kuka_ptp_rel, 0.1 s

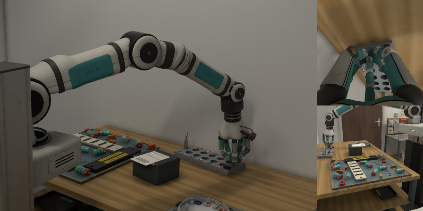R joints 28 67 51 0 53 -122, 730 -355 53, 14 -7 -99, -6 99 -8, 10, tips 0 -14 146, 12 -4 146, 7 11 146, -8 10 146, -13 -4 147. Torso joints 739. Base. Camera -782 -792 644, 87 43 -26, 45 -89 4

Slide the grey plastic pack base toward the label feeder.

PTP_REL {A1 0.05, A2 -0.56, A3 1.07, A4 0.01, A5 -0.51, A6 -0.06}
GRIP(0.0)
